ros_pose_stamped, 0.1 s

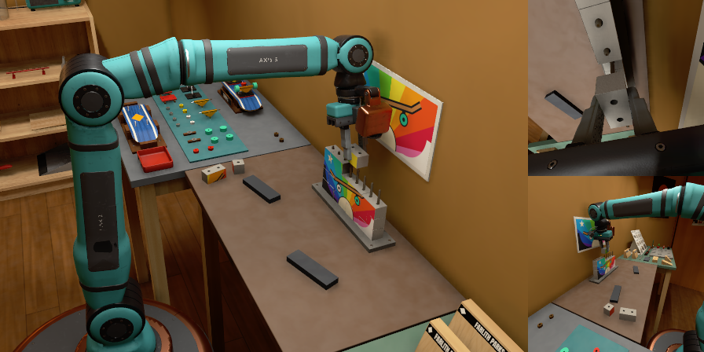R 618 -225 174, -5 -28 -96, 99 -17 0, 29. Camera -141 -1042 801, 45 72 -53, 85 -53 0
pose: {position: {x: 0.6177, y: -0.2252, z: 0.1737}, orientation: {x: 0.757, y: 0.638, z: -0.110, w: 0.090}}
gripper: {position: 0.0291}

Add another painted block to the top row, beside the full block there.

pose: {position: {x: 0.6179, y: -0.2252, z: 0.1704}, orientation: {x: 0.756, y: 0.639, z: -0.110, w: 0.090}}
gripper: {position: 0.0004}
